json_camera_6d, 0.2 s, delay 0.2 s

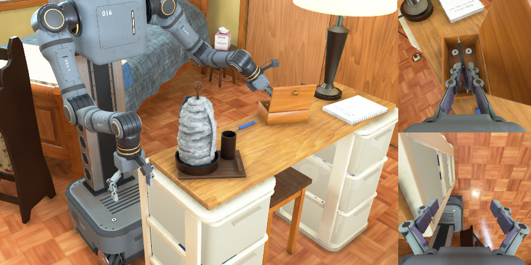R -199 177 1211, -1 86 51, -78 31 -55, 106. L 306 -128 1573, 68 59 44, 12 51 -85, 12. Camera 1462, 1 -86 -51
{"right": {"position": [-0.199, 0.177, 1.211], "rotation": [0.630, 0.399, -0.666, -0.777, 0.310, -0.548], "gripper": 0.106}, "left": {"position": [0.306, -0.128, 1.573], "rotation": [0.724, -0.632, -0.277, 0.115, 0.506, -0.855], "gripper": 0.012}}

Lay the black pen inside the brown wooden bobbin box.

{"right": {"position": [-0.198, 0.177, 1.211], "rotation": [0.630, 0.398, -0.667, -0.777, 0.311, -0.548], "gripper": 0.106}, "left": {"position": [0.306, -0.092, 1.595], "rotation": [0.727, -0.617, -0.302, 0.074, 0.508, -0.858], "gripper": 0.000}}
